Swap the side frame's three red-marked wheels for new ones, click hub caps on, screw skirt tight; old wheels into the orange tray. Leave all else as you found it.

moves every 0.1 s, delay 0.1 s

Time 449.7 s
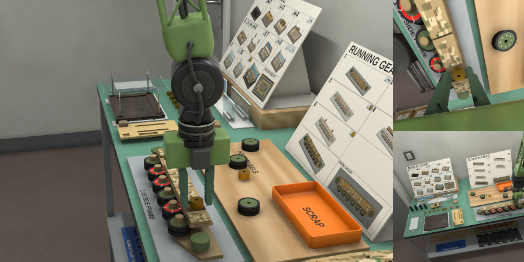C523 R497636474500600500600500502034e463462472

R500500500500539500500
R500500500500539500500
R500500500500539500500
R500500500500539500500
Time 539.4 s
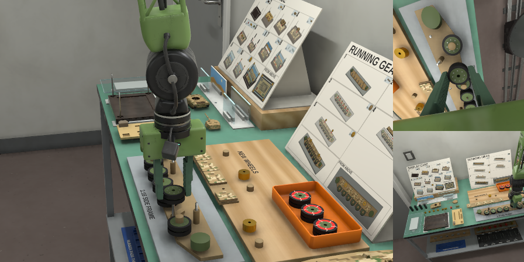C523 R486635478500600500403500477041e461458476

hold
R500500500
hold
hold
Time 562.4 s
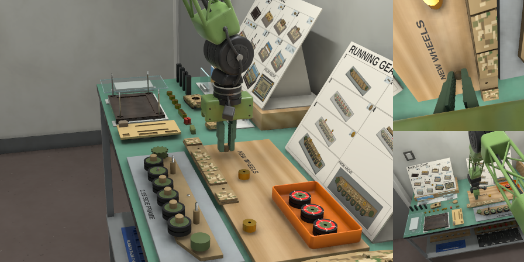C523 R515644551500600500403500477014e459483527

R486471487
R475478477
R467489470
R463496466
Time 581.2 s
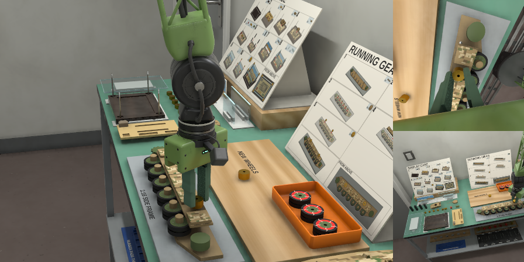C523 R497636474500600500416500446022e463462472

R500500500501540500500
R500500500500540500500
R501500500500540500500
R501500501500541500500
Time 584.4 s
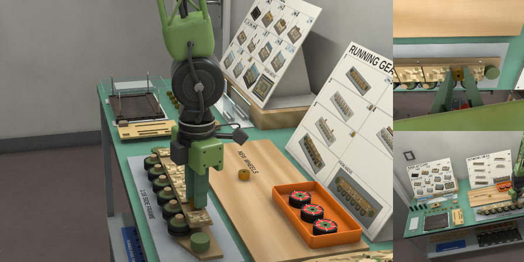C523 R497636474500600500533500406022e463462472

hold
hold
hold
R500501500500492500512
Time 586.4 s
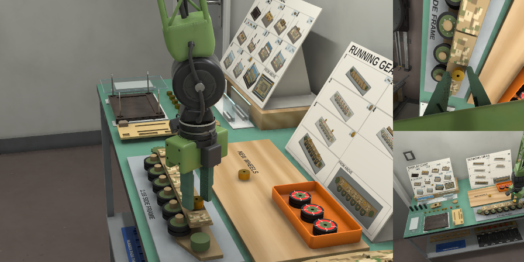C523 R497636474500600500562500578035e463462472

R500500500500461500500
R500500500500461500500
R500500500500462500500
R500500500500462500500
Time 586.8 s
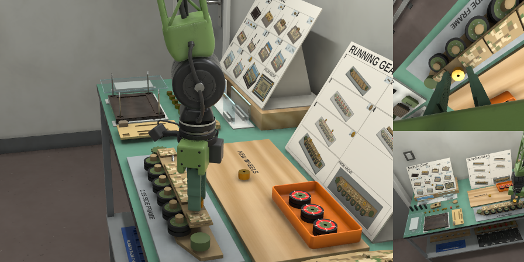C523 R497636474500600500514500599035e463462472

R500500500500461500500
R500500500500461500500
R500500500500461500500
R500500500500461500500
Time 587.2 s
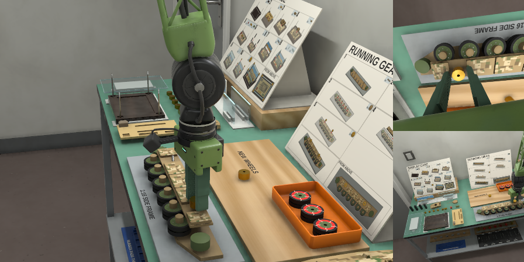C523 R497636474500600500449500586035e463462472

R500500500500461500500
R500500500500461500500
R500500500500461500500
R499500500500461500500
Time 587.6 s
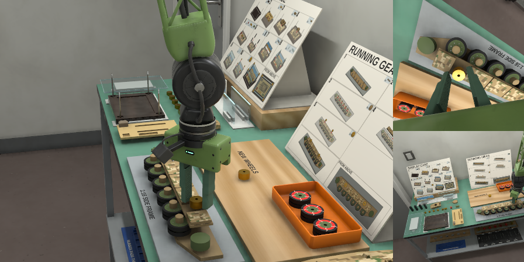C523 R497636474500600500409500542035e463462472

R499500500500461500500
R500500500500462500500
R501500500500462500500
R500500500500461500500
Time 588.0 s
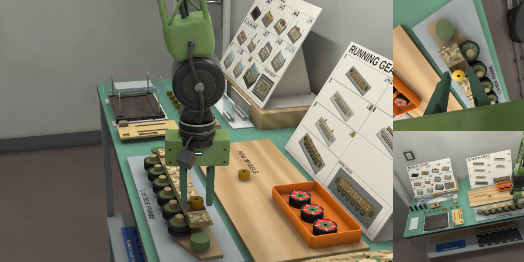C523 R497636474500600500400500491035e463462472

R500500500500461500500
R500500500500461500500
R500500500500461500500
R500500500500461500500
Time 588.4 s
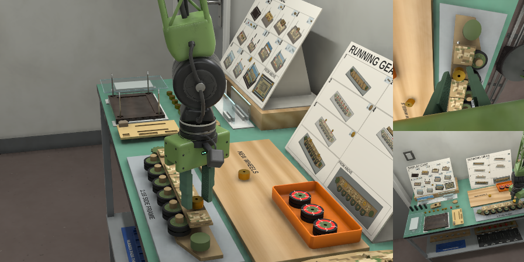C523 R497636474500600500428500430035e463462472

R500499500500461500500
R500500500500462500500
R500500500500464500500
R500500500500478500500
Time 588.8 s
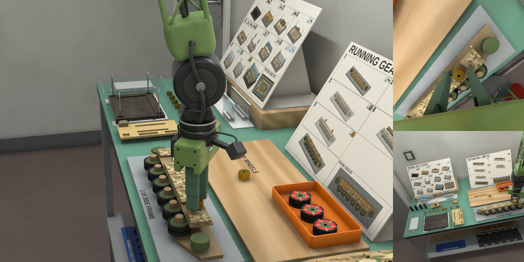C523 R497636474500600500479500402035e463462472

R500500500500493500500
hold
hold
R500500500500508500465
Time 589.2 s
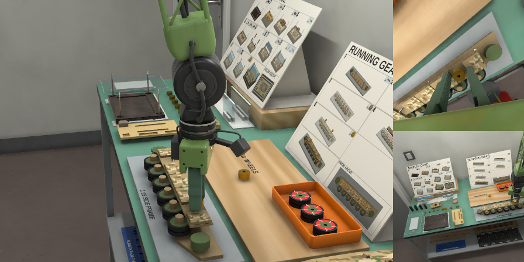C523 R497636474500600500485500401035e463462472

R500500500500518500500
R500500499500528500500
R500500499500535500500
R500500500500538500500
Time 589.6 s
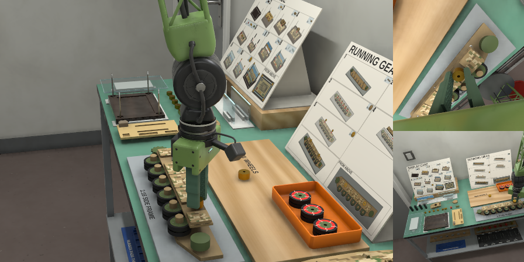C523 R497636474500600500448500415024e463462472

R500500500500539500500
R500500500500539500500
R500500501500539500500
R500500501500539500500
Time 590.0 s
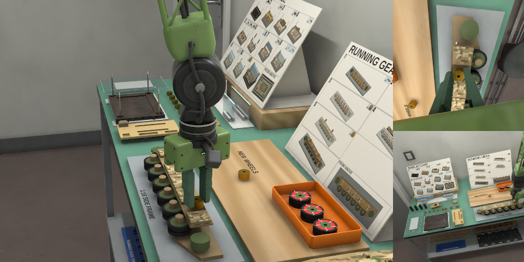C523 R497636474500600500409500459023e463462472

R500500501500539500500
R500500500500539500500
R500500501500539500500
R501500501500539500500
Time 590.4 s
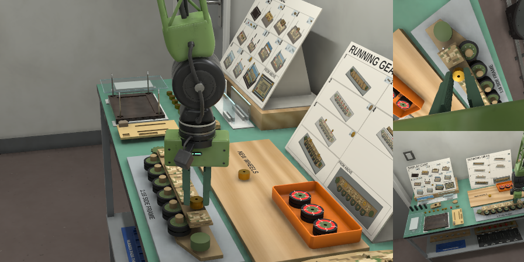C523 R497636474500600500402500519023e463462472

R501500501500538500500
R501500500500538500500
R500500500500539500500
R500500500500539500500
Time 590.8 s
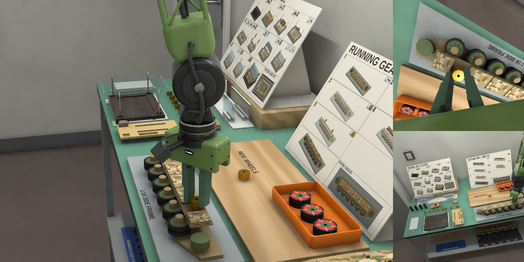C523 R497636474500600500429500571023e463462472

R500500500500539500500
R500500500500539500500
R500500500500538500500
R500500500500538500500
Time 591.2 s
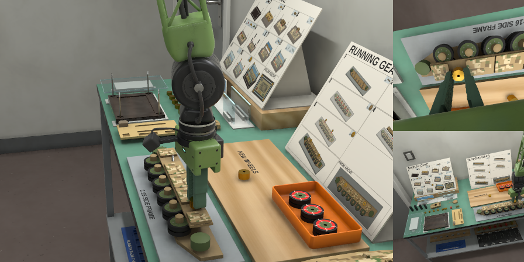C523 R497636474500600500481500598022e463462472

R500500500500539500500
R500500500500539500500
R500500500500539500500
R500500500500539500500
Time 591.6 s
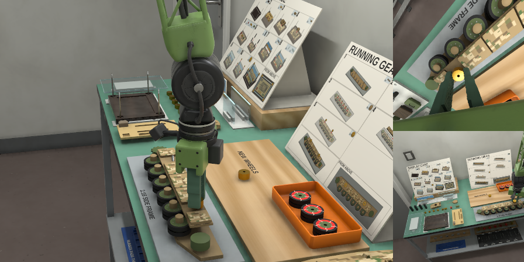C523 R497636474500600500540500592022e463462472

R500500500500539500500
R500500500500539500500
R500500500500539500500
R500500500500538500500
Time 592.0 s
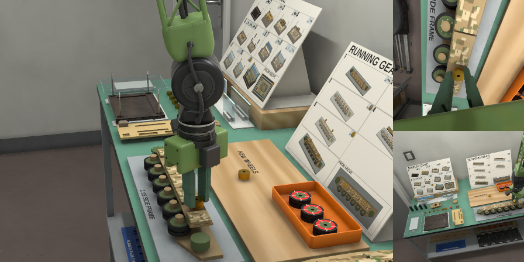C523 R497636474500600500585500553022e463462472

R500500500500538500500
R500500500500539500500
R500500500500539500500
R500500500500539500500
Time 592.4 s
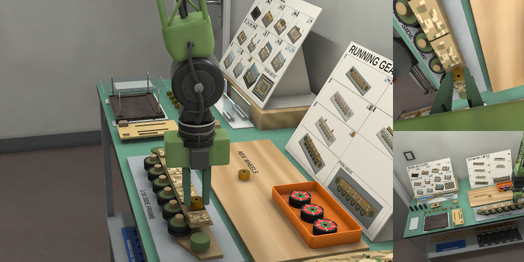C523 R497636474500600500600500496022e463462472

R500500500500539500500
R500500500500539500500
R500500500500539500500
R500500500500539500500
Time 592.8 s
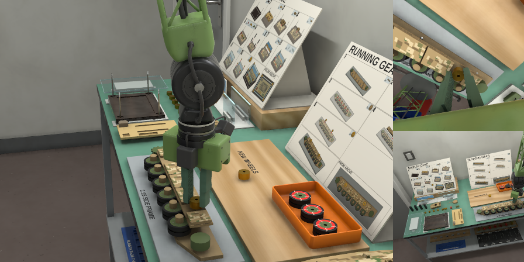C523 R497636474500600500580500440022e463462472

R501500500500539500500
R501500500500538500500
R501500500500536500500
R501500500500522500500
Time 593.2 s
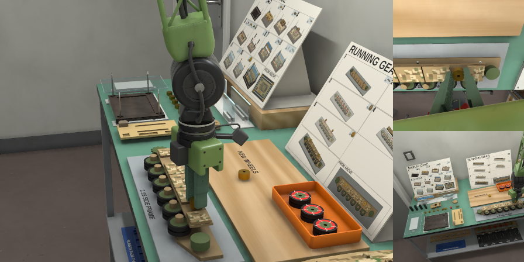C523 R497636474500600500534500406022e463462472

R501500500500507500500
hold
hold
R501500500500492500511
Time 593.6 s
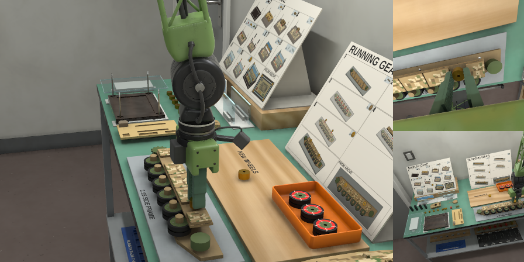C523 R497636474500600500527500404022e463462472

R501500500500483500500
R500500500500472500500
R500500500500464500500
R500500500500461500500
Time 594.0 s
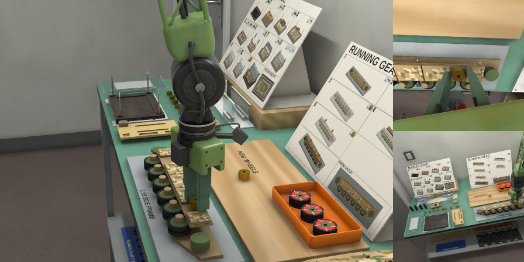C523 R497636474500600500562500422034e463462472

R500500500500461500500
R500500500500462500500
R500500500500461500500
R500500500500461500500
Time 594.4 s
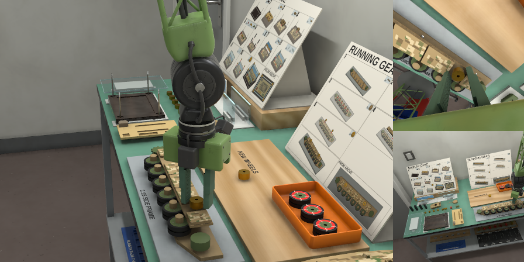C523 R497636474500600500596499471034e463462472

R500500500500461500500
R500500500500461500500
R500500500500461501500
R500500500500461501500
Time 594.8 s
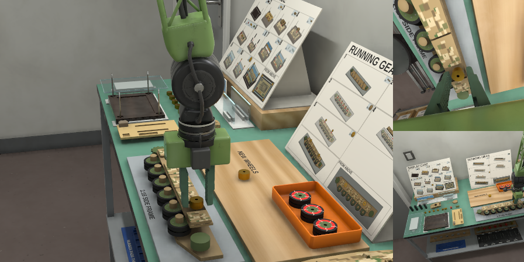C523 R497636474500600500595500530034e463462472

R500500500500462500500
R499500500500462500500
R500500500500461500500
R500500500500461500500
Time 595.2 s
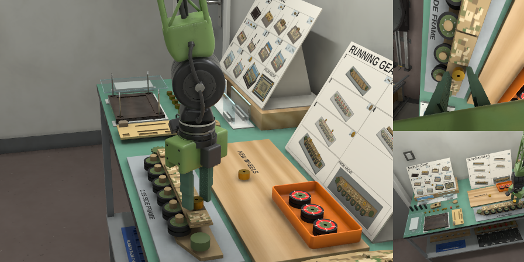C523 R497636474500600500567500574034e463462472

R500500500500461500500
R500500500500461500500
R500500500500461500500
R500500500500461500500
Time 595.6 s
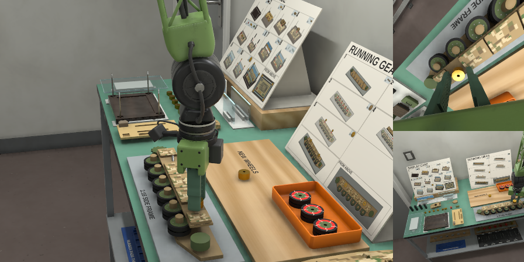C523 R497636474500600500506500600034e463462472

R500500500500461500500
R500500500500462500500
R500500500500462500500
R500500500500461500500
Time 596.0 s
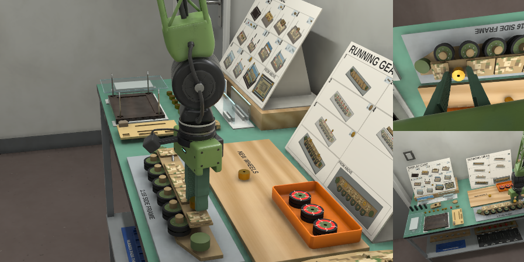C523 R497636474500600500455500590034e463462472

R500500500500461500500
R500500500500461500500
R500500500500461500500
R500500500500461500500
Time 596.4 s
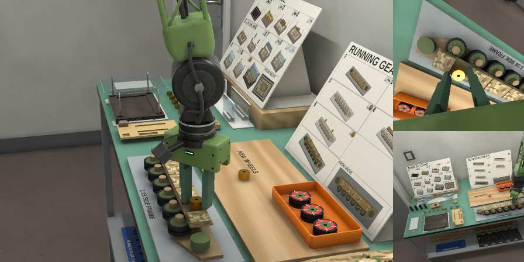C523 R497636474500600500412500548034e463462472

R500500500500461500500
R500500500500461500500
R500500500500461500500
R500500500500461500500
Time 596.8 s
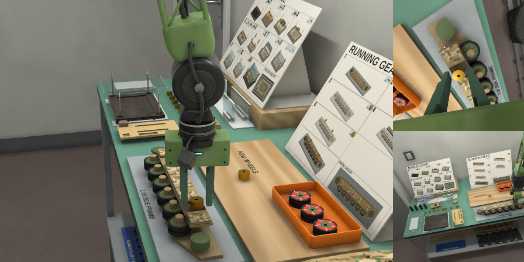C523 R497636474500600500402500482034e463462472

R500500500500462500500
R500500500500462500500
R500500500500461500500
R500500500500461500500
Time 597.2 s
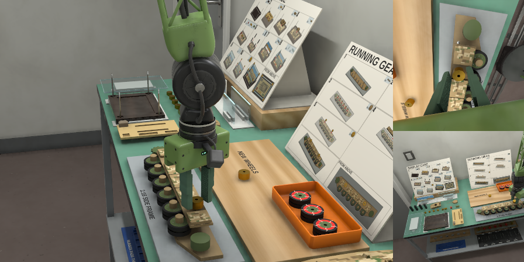C523 R497636474500600500429500430034e463462472

R500500500500461500500
R500500500500461500500
R500500500500464500500
R500500500500478500500
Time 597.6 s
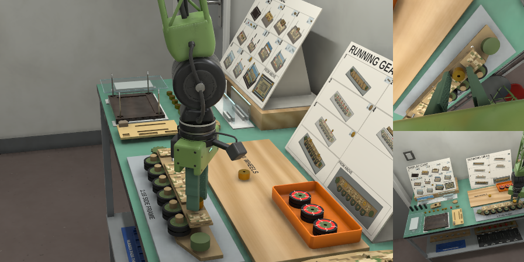C523 R497636474500600500479500402034e463462472

hold
hold
R500500500500508500466
R500500500500518500500
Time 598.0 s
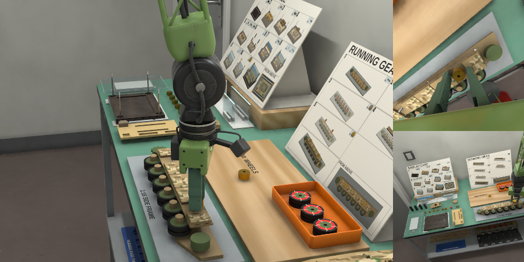C523 R497636474500600500481500402030e463462472

R500500500500528500500
R500500500500535500500
R500500500500539500500
R500500500500539500500
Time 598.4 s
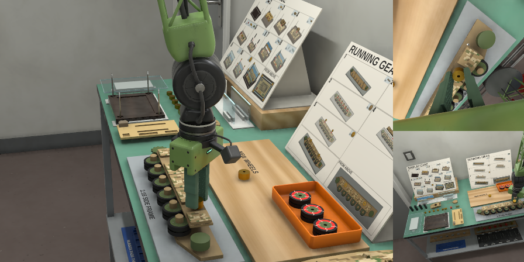C523 R497636474500600500436500423024e463463472

R500500500500539500500
R500500500500539500500
R500500500500539500500
R500500500500539500500
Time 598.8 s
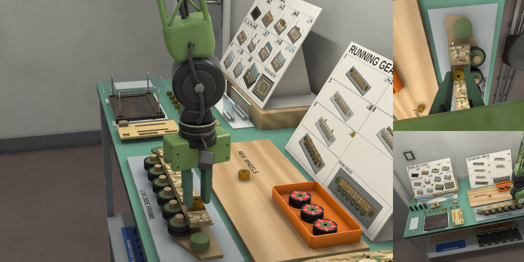C523 R497636474500600500404500473024e463463472

R500500501500539500500
R500500501500539500500
R500500500500538500500
R501500500500538500500
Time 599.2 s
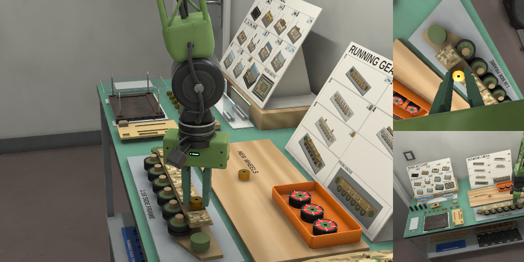C523 R497636474500600500405500532024e463462472

R501500500500539500500
R501500501500539500500
R501500501500539500500
R501500500500539500500
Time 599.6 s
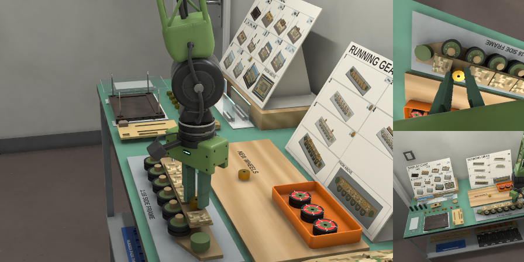C523 R497636474500600500440500580024e463463472

R501500500500539500500
R501500500500539500500
R501500500500539500500
R501500500500539500500
